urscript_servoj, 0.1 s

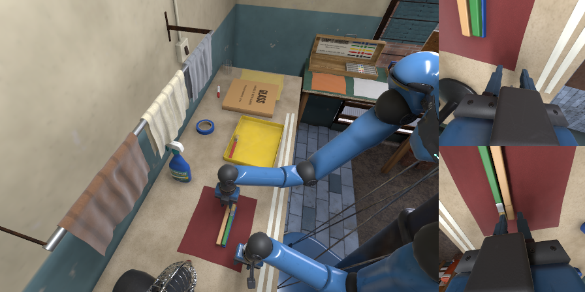R joints -22 26 80 0 -106 -67, 550 -24 917, 0 0 -100, 100 -2 0, 24. L joints -5 -4 115 -1 -101 -87, 438 186 897, 17 0 -98, -98 3 -17, 40. Torso joints 736. Base. Camera 449 448 1845, 18 -64 -75, -97 -26 -1
servoj([-0.3855, 0.4508, 1.3967, 0.0039, -1.8468, -1.1621]) # right
rq_move(190) # right
servoj([-0.0909, -0.0717, 2.0149, -0.0144, -1.7701, -1.5111]) # left
rq_move(146) # left
set_torso([0.736])
set_base([0.000, 0.000, 0.0000])

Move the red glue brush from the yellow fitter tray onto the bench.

servoj([-0.3102, 0.4275, 1.4327, -0.0050, -1.8625, -1.2315]) # right
